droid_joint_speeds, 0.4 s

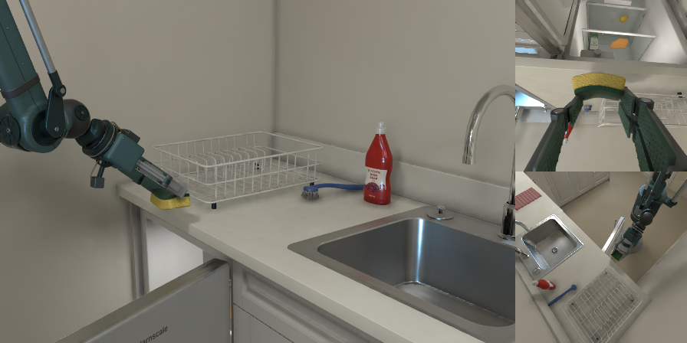R joints -24 28 159 -23 43 30, 788 249 1007, 77 5 -63, -7 100 -1, 73. Torso joints 234. Camera 127 -1011 1406, 58 78 -25, 80 -60 0

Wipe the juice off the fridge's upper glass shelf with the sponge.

[-0.37, 0.03, -0.09, -0.33, 0.26, 0.52, 0.56, 0.000]
